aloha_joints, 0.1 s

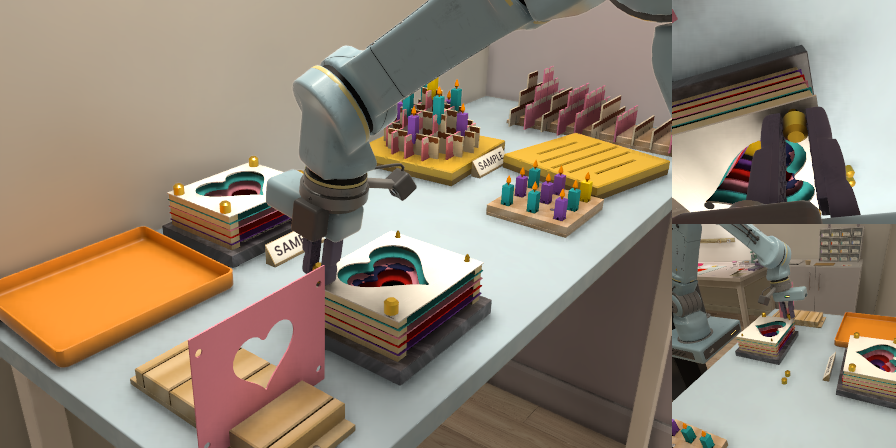R joints 11 24 7 102 -17 53 -105, 573 -44 888, 16 0 -99, 99 -2 16, 14. Torso joints 366. Base. Camera 114 467 1264, 59 -69 -42, -76 -65 -2
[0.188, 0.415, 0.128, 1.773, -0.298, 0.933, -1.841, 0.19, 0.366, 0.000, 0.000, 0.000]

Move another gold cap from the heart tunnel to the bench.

[0.190, 0.401, 0.130, 1.757, -0.306, 0.967, -1.853, 0.00, 0.366, 0.000, 0.000, 0.000]
